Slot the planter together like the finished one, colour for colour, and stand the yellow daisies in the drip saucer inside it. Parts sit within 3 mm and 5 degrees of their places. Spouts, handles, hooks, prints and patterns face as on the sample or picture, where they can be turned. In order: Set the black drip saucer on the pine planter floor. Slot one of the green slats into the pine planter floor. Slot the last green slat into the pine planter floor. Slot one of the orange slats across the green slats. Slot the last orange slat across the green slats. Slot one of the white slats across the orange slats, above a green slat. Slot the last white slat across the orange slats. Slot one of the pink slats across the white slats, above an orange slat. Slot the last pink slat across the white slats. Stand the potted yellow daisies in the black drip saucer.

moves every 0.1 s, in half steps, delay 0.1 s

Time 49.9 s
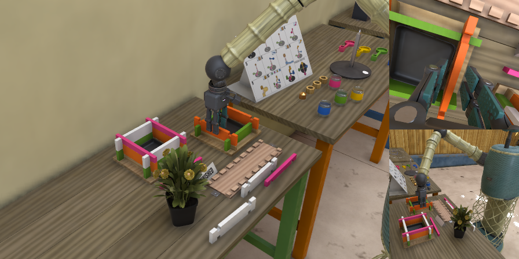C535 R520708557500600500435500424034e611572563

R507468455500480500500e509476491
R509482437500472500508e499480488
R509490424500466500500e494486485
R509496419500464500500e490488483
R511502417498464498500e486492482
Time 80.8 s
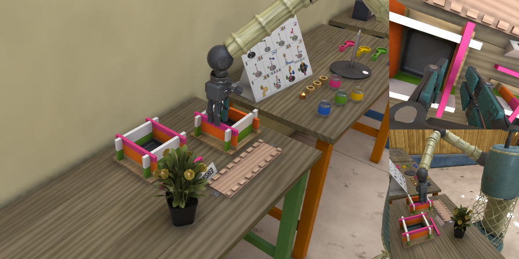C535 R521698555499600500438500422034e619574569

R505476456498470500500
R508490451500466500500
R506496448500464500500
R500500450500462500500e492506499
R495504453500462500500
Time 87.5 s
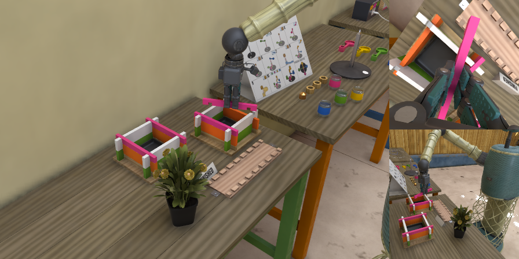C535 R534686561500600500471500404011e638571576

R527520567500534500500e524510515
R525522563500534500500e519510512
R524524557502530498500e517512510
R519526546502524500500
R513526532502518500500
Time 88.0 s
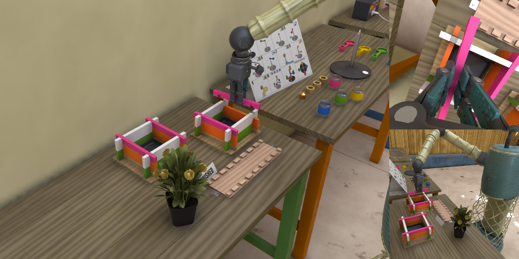C535 R541692579500600500443500418011e645574580

R506522517500510500500
R502518504
R500510500
R500502500502500500500
R500498498
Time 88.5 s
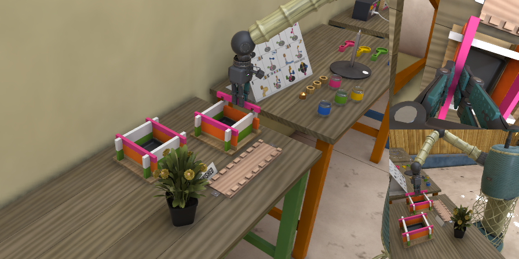C535 R543698584500600500436500423011e645577581

hold
hold
hold
R500502498
R500506498
R498512498
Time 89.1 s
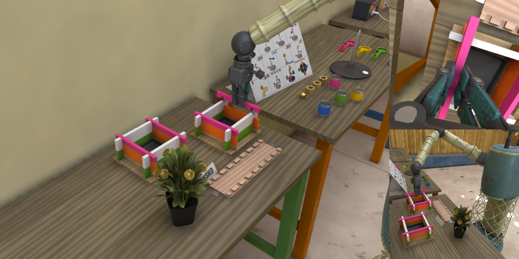C535 R543698583500600501436500423011e644576581

R498516498
R500516498
R502512498
R500510498e501512506
R500512498e501512506
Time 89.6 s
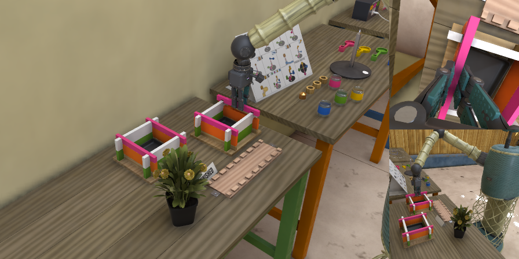C535 R543702583500600501436501423011e643577581

R500516500e498510504
R500518500e494510503
R498516500e494506501
R498512500
R500506498
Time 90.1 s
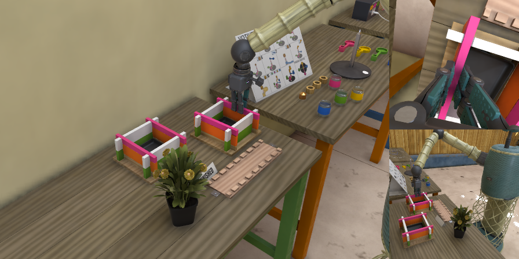C535 R543705583500600501436501424011e642580582

R500502498
R500500500
hold
R500500498
hold
hold
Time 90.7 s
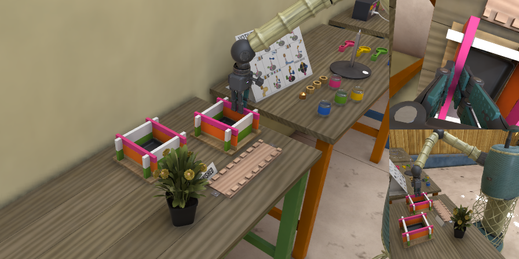C535 R543705583500600501436500423011e642580582

hold
R500512500
R500522500
R498524500
R498526502
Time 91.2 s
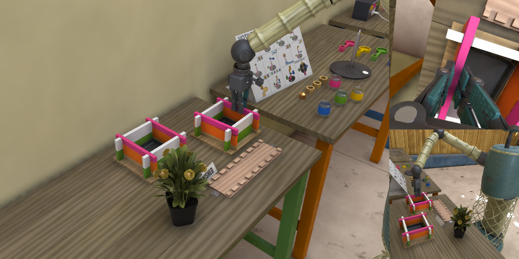C535 R543705583500600501436500424011e642580582

R496526504
hold
R496526504
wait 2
R498524502
R498520502
R500512500
R500506500
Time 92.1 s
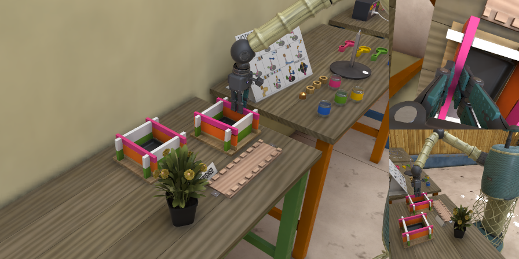C535 R543705583500600501436501424011e641580582

R500504500
hold
hold
R500502500500500500523
R500500500
hold
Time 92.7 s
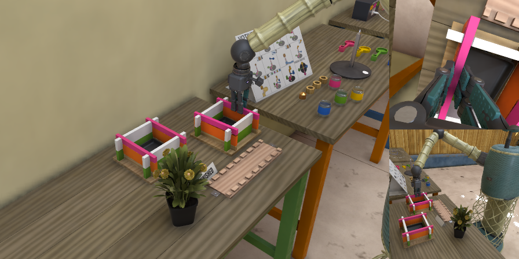C535 R543705583500600501436500424019e642579581

hold
hold
hold
hold
R500482498
R498466496e516490500
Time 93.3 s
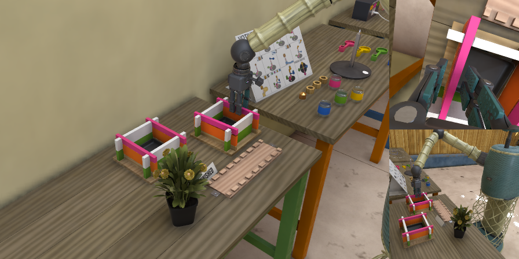C535 R543705583500600500436500424034e642579581

R495456491
R490458481500500500466
R475470453
R458486423e454482477
R450494408e439486471
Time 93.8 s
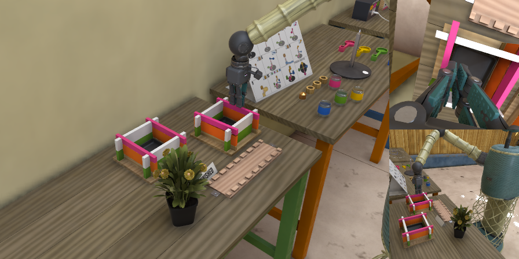C535 R539695576500600500436500424000e642574579

R450500408e437488469
R459504419
R467506432498500500500
R475514451
R483524470
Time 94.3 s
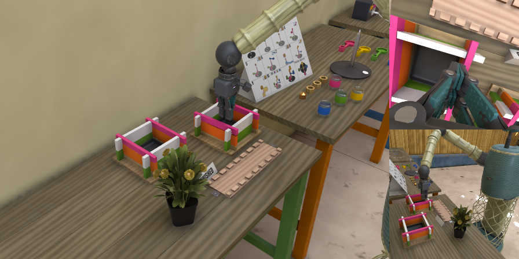C535 R528696555500600500435501424000e626571571

R493526487e484516500
R498522498e493516505
R500516500
hold
R500502500
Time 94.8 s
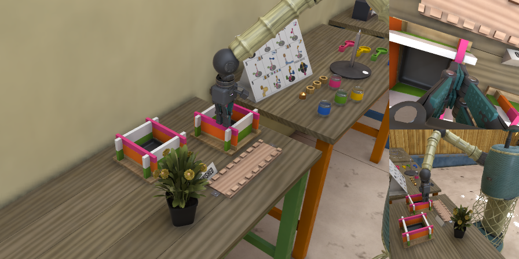C535 R526701552500600500436500424000e621573570

R500494500
hold
hold
R500498498
hold
R500496500
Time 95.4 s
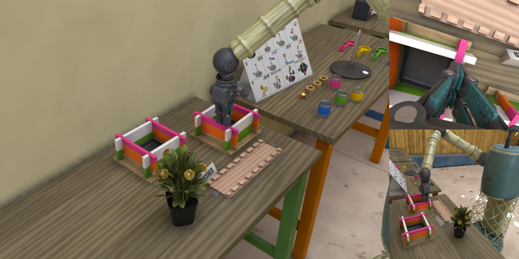C535 R526700552500600500436500424000e622573570

R500482500
R500466498
R502456486504496502500e519476496
R503456472505490507500e519468490
R503466454509484511500e512460481
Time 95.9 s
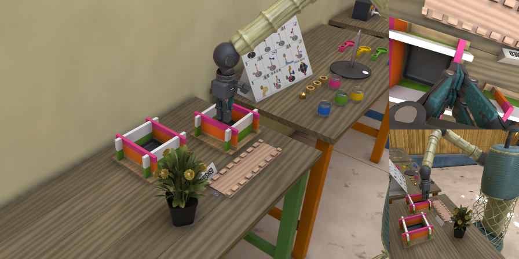C535 R526694551499600501436500423000e624569569

R503478440510480515540e505458474
R504488428512476519540e500456468
R505494422514472522540e496454463
R505496420511472523540e490456461
R505498420509472523540e487458458
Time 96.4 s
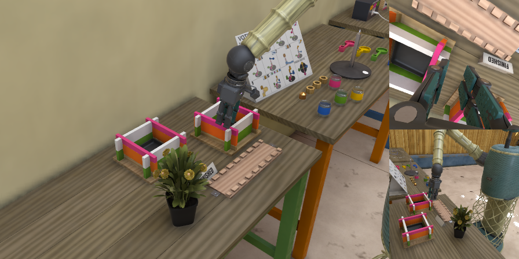C535 R527688534483598510453500412040e625558561

R505500420509472523540e485464458
R505502420507474523527e486474466
R505500420505474525500e492492485
R505500420503472525500e497516512
R505500418503470525500
